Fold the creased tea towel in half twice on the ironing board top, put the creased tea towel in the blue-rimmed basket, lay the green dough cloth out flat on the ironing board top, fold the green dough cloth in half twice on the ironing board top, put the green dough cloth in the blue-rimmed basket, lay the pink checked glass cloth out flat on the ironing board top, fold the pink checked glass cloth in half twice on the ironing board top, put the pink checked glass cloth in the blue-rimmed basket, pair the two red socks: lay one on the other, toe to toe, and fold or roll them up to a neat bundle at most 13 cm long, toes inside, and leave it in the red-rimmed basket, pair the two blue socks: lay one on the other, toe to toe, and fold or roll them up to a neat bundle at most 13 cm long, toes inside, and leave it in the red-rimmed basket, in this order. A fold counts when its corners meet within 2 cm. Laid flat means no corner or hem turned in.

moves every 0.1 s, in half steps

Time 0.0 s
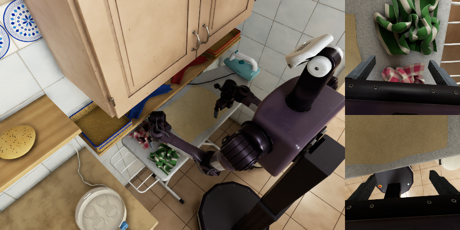C554 R569791466500600500578500563110e636748407 L478791418500600500422500437110e540743362

R502498499500500500495 L502498499500500500495
R497500508504500503500 L504500507504500503500
R490502525508498507488 L506502520508498507488
R484504544513496512500 L506502533511496512500
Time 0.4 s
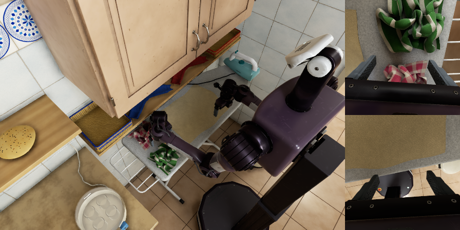C554 R568792470497600504577500564098e636748408 L478792422496600504423500436100e539744360

R475504557514496515492 L507502544514496515482
R472504564517496516500 L508504550519496515500
R473504565518496518492 L508504552520496517492
R472504564519496520500 L510504551520496517500
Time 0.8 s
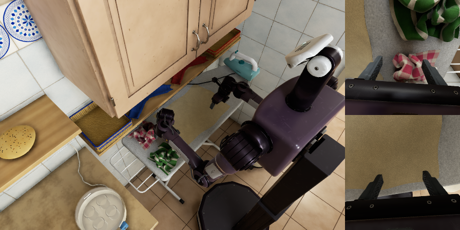C554 R561793485484597516575501566082e636748414 L480793433483597516425498433081e532745350

R472504564521496519492 L510504551520496517492
R473502565520496517500 L510502551520496517500
R473502565518496518492 L510502551520496517493
R473502565518496518500 L508502552520496517500
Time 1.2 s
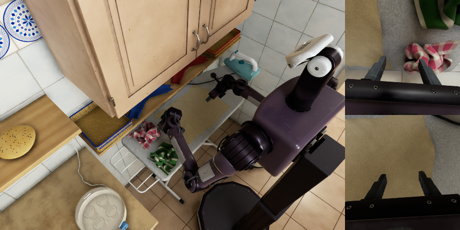C554 R554794500471591529572501569066e637747422 L482794445471591529428499431066e521742343

R475502565518496518492 L508502552518496518492
R474502563519496520500 L508500552519496520500
R474502563521496519493 L509500549521496519492
R474500563520496517500 L508500547520496517500
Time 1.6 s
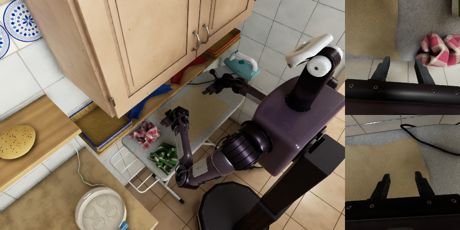C554 R548795514458581540570501571051e637745429 L484795456458581540430499428050e513737344

R474500563520494517495 L508500550520496517495
R474500556517496516500 L507498544517496516500
R480500544514498513500 L507498535514498513500
R489498526509498509500 L506498520509500509500
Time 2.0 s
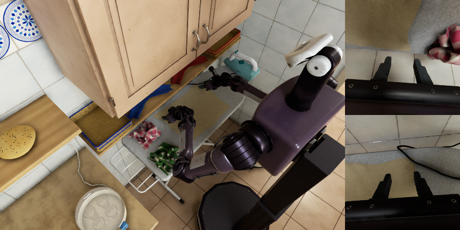C554 R543796526449571548568500573046e634744435 L485796466449571547432500427045e510735351

L503496505
hold
hold
L501500497
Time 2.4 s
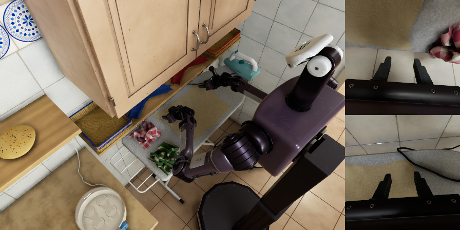C554 R543795526448571548568500574046e634743435 L485795466448571548432500427045e510734351

hold
hold
L504498498
R501498497
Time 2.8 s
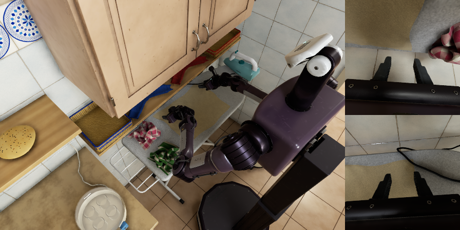C554 R543796527448571548568500574046e634743435 L485796466448571548432500427045e510734352

hold
L501500497
hold
R498498501 L498500501
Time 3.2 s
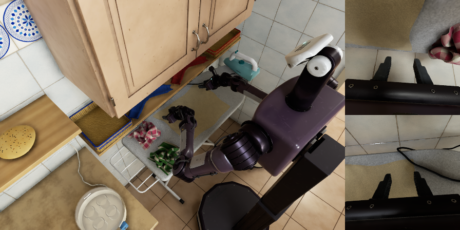C554 R543796527448571548568500574046e634743435 L485796466448571548432500427045e510734352

R488502508 L490502512
R480506514 L480506522
R475512517 L473510527
R473516518 L470514529
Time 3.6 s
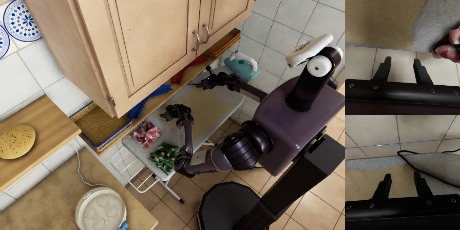C554 R538798530448571548568500574046e629742439 L480798471448571548432500427045e511734356

R475518517 L473518527e507490544
R477518516 L476518523e507488544
R480520514 L479522520e511490544
R481522512 L480524519e515490546
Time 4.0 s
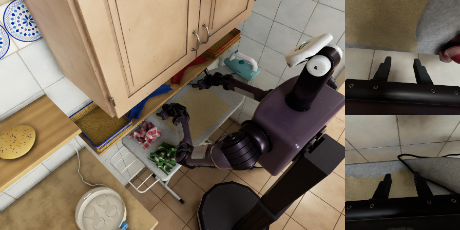C554 R532803535448571548568500574046e621738444 L474804477448571548432500427045e513732365

R483526511 L480526519e516488550
R487528509 L483528515
R490530507 L486528512
R493524504 L491524509
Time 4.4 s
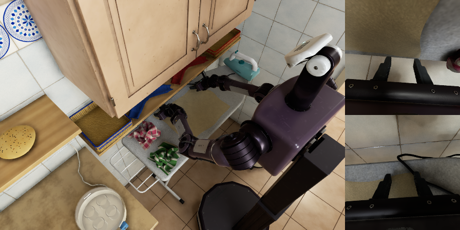C554 R529811537448571548568500574046e614732449 L470810481448571548432500427045e516730374

R497510499 L496512502
R503500496
hold
hold
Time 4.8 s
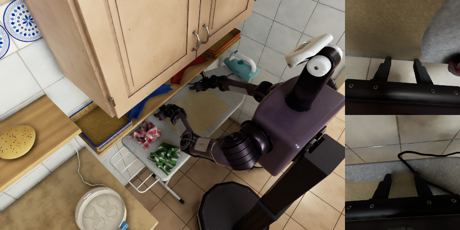C554 R529811537448570548568500574046e611730451 L470812481448571548432500427045e518729377

L501498497
hold
R504496494
R505494493
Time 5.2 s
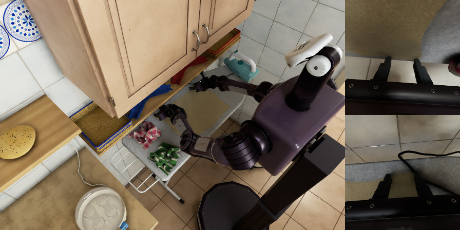C554 R529812537448571548568500574046e612730451 L470812482448571548432500427045e518729377

hold
R503494496
hold
hold
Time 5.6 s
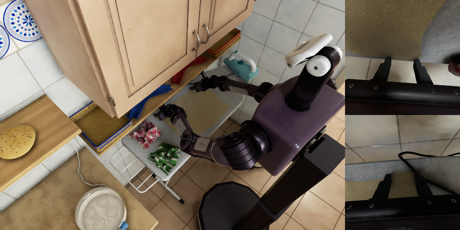C554 R529811537448571548568500574046e612731450 L470812481448571548432500427045e518729377

hold
hold
R503500496 L501498497
R503502496 L501500497
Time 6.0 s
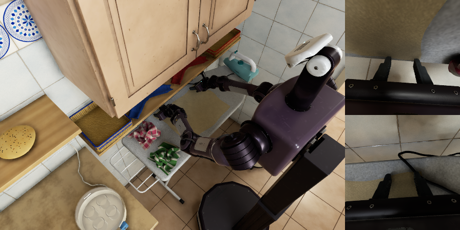C554 R529812537448571548568500574046e612731450 L470812482448571548432500427045e518729377

R503504496
R503504496
L501500497
hold
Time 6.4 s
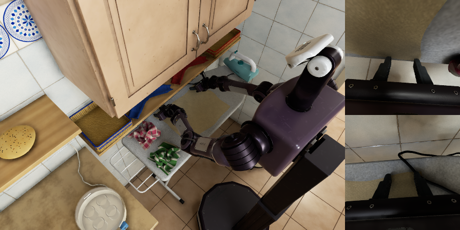C554 R529812537448570548568500574046e611730451 L470812481448570548432500427045e518729378

R503506496 L501502497
hold
hold
R503506496499500498496 L501502497500498500496
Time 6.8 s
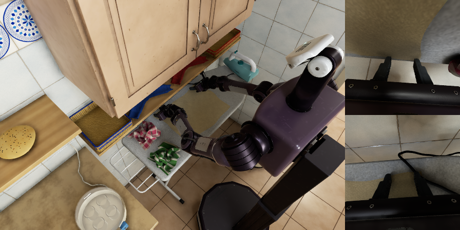C554 R529812537448570548568500574046e611730451 L470812481448570548432500427045e519728378

R503504496
hold
hold
R502504495500500500497
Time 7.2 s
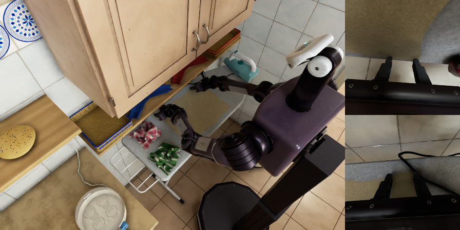C554 R529812537448570548568500574040e611730451 L470812482447570548433500426042e519728379

L502500495
R504504494499500498497 L502500495499500498496
R502504495 L501500497
R501504493499500498496 L503502501500500500495
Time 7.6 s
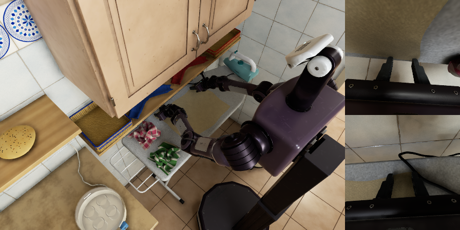C554 R529812537448570548568500574033e611730451 L470812481448571548433500426033e519729378

R500504491 L505500502
R500506491500500500496 L507500501500502500496
R499506489 L505500502
R499504489497500499496 L505500502499500498495
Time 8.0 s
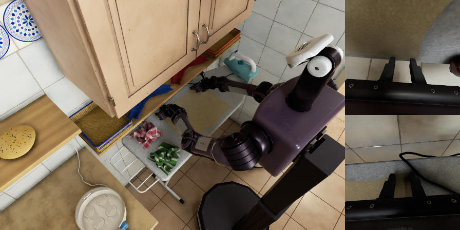C554 R528812537448570549568500574026e611730451 L471812482448570548432500427024e519728379

R498506487 L505502502
R498506487499500498495 L505502502500500500496
R497506486
R498506487497498499496 L505500502500500500496
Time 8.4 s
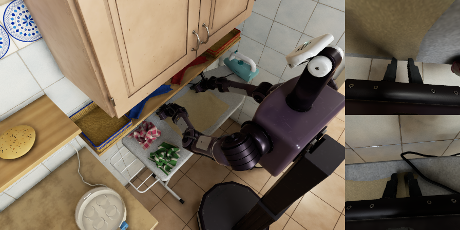C554 R528812536448570549568499573017e610730450 L472812483447570548432500426018e520728380

R498506487 L507500501
R498506487497500499495 L505502502499500498494
L505500502
R499508489499500498497 L504502498500500500496
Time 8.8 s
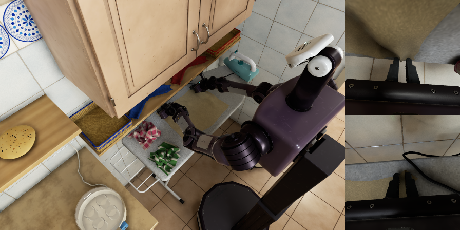C554 R527812535448570548568500573010e610730450 L473812484448571548433500426011e521727382

R498506487 L504502498
R500506487497500499495 L504500498500500500494
R501508488497500499495 L504500498500502500495
R503508492 L502506495
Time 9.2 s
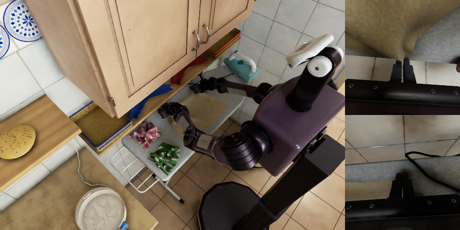C554 R526812534448570549568500573003e610731449 L473811485448570549432500427003e521727382

R502508490 L503504496
R499508489 L504504498
L504502498499500498500
hold
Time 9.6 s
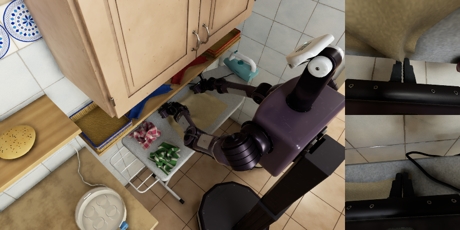C554 R526812534448570549568500573003e610731449 L474811485447570548433500426003e522727382

hold
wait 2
R505500488 L506496495
R511492486 L509490491
R516480483 L512480483
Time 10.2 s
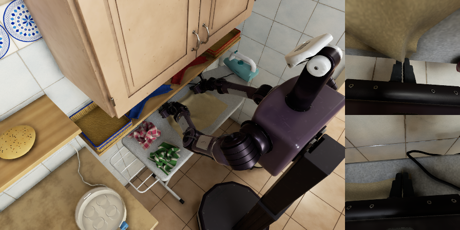C554 R526811533448571548568500573003e612733447 L474811485448571548432500426003e520729380

R521468480 L516468478500500500495
R523464479 L520464477
R521466480 L519468479
R520468483501500502500 L517472480
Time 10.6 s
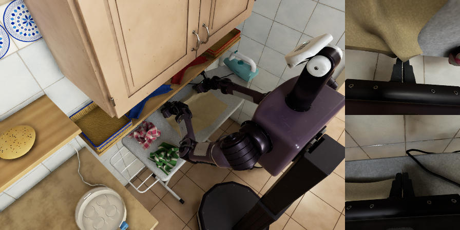C554 R531804529448571548568500573003e621739441 L478804481448571548432500426002e516732370

R520470483 L515472481501500502500
R520470483503500501500 L517470480
R520470483503500501500 L519468479501500502500
R522470482 L520470477501500502500
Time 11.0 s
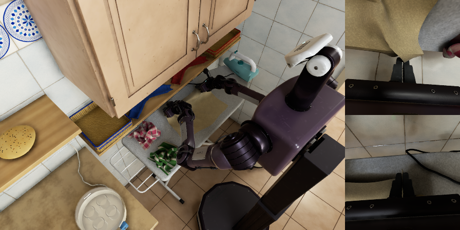C554 R535798525447570548568500574003e628743436 L482797477447570548433500426002e514734363

R522470482501500502500 L520472477
R522472482 L520472478501500502500
R522474482503500501500 L520472478502500504500
R524476481 L520474477
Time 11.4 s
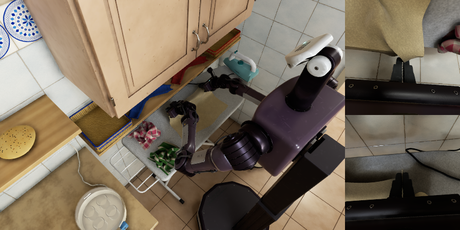C554 R539792521446569549567500574003e634745431 L487791472446569549433500426002e511734357

R526476480502500504500 L520476477e486494480
R526476480 L521478476501500502500
R526478480504502503500 L521478476504500503500
R526480480 L523480475504502503500
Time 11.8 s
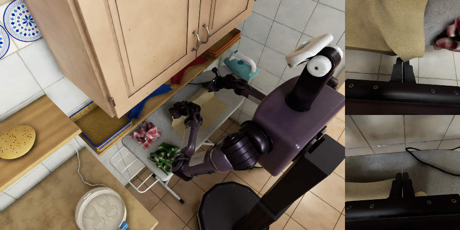C554 R545787516445567550568500574003e640746426 L492786468446567550433501426002e508733352

R527482477504500503500 L523482475502502504500
R528482477504500503500 L525482474502500504500
R529482478504500503500 L522482473502500504500
R523486484 L519486479502500504500
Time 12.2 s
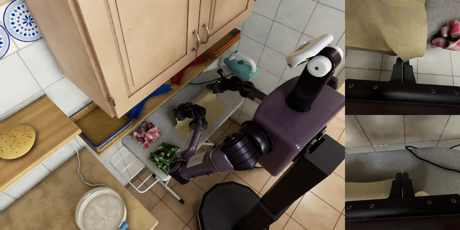C554 R550783510444565551567500574003e647747420 L497782462444565552432501426002e505731349

R517492489 L512492485
R511496495 L507496492
hold
L499498498
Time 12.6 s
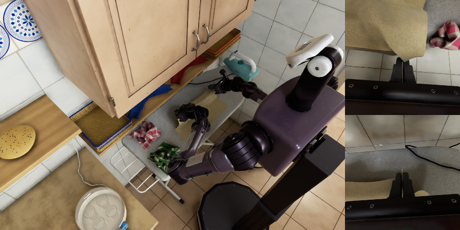C554 R552781509443565551567500574003e649746418 L499781460444564552433500426002e504731349

hold
hold
hold
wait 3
R505502497504502503500 L504500494502500504500
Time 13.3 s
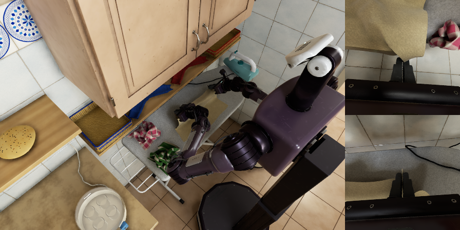C554 R552781509443564551567500574003e649746418 L499781460444564552433500426002e504731349

R512504492507502505500 L509502491505500506500
R515504486509500509500 L512504489507502510500
R516506483511500512500 L515506486511502512500
R517508485513500512500 L515508486511500512500
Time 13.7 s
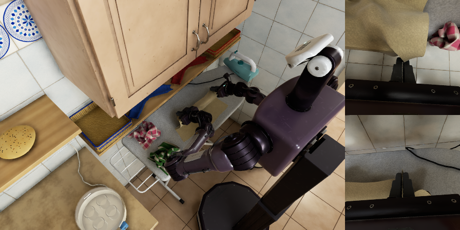C554 R555783505439556556567500574003e654746413 L502783458440556556432501427002e502728351

R516510483513500512500 L515510486511500512500e498492530
R516510483511502512500 L515510486511500512500
R516512483511502512500 L513510486511500512500
R514512484511500512500 L513510486511500512500
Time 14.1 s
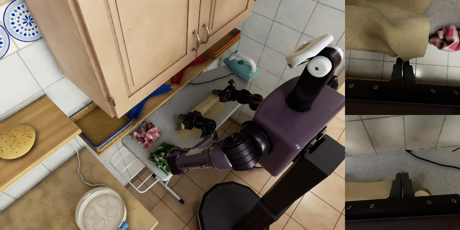C554 R558786502434545560568500573003e659745407 L505785455435546561432500427002e503728357

R514512484510500511500 L513510486511500512500
R514514484512500510500 L515514486508500512500
R514518484512500510500 L513516486508500512500e525512519
R513516486510500511500 L513518486510500511500
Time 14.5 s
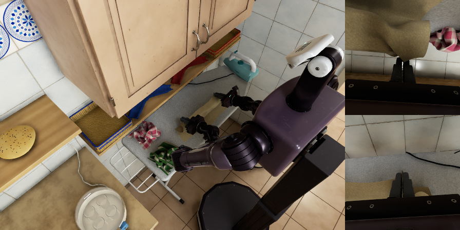C554 R561789499431535563568500574003e661744403 L508788453431535564432500427002e508730361

R513520486510500511500 L512518489510500511500
R513520486510500511500 L512522489510500511500e538524499
R511522486510500511500 L512522487509500509500e542528490
R512524487510500511500 L512524487509500509500e547530487
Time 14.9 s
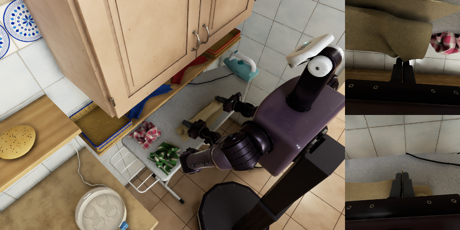C554 R564794496429524566568500574003e662743401 L510794451429525566432500426002e516736361

R512524487509500509500 L512524487510500511500e548528489
R509520491506500508500 L508520489507500510500e541522493
R507514492505500506500 L505516493505500506500e531514495
R504506495 L504508495
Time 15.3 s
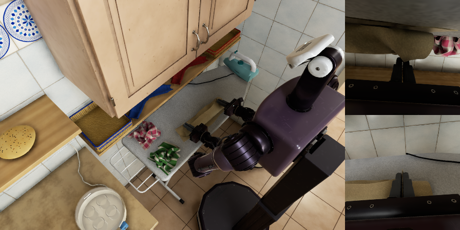C554 R566799495427517567568500574003e661744401 L512798449428517567432500426002e525741359

hold
R499498498
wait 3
R499500498 L498498496
R497500499 L498496496
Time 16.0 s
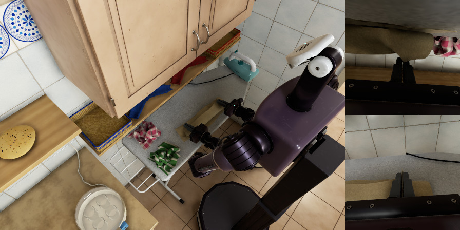C554 R566799495427517567568500574003e660744402 L512798449428517567432500426002e526741359

hold
hold
hold
R498492501 L497492499
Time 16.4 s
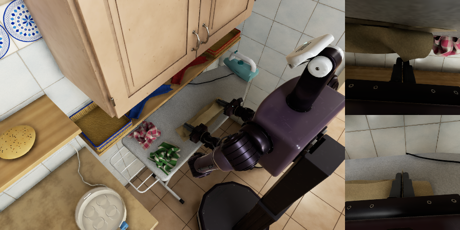C554 R565799495427518567568500574003e660744402 L512798449428517567432500426002e525741358

R496482505499500498500 L495484503499500498500e489498492
R491474509 L488476508496500497500e484496486
R486468512496500497500 L485470510496500497500e483496484
R484466513496500497500 L484468513498500496500e483496484
